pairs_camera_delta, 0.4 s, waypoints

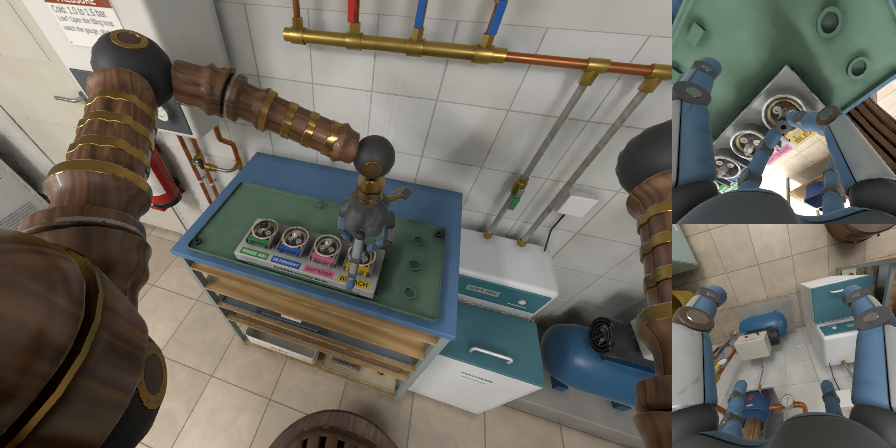R 821 181 437, 0 66 75, -25 -73 64, 195, tips 0 -110 179, 109 0 179, 0 109 179, -109 0 179. L 73 57 755, 0 66 75, 95 23 -20, 19, tips 0 19 178, 116 0 177, 0 -19 178, -123 0 175. Base. Camera 708, 0 -66 -75

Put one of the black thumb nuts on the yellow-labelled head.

R: position x=+0 y=+0 z=+0 rotation rx=+0.0 ry=+0.1 rz=+0.0 middle middle_x=+0 middle_y=+0 middle_z=+0 | L: position x=+0 y=+5 z=+5 rotation rx=+0.1 ry=+0.0 rz=+0.0 grip=-15 thumb thumb_x=+0 thumb_y=-9 thumb_z=-4 index index_x=+1 index_y=+0 index_z=+0 middle middle_x=-1 middle_y=+13 middle_z=-7 ring ring_x=-6 ring_y=+0 ring_z=-5 | base forward=+0 left=+0 turn_left=+0.0
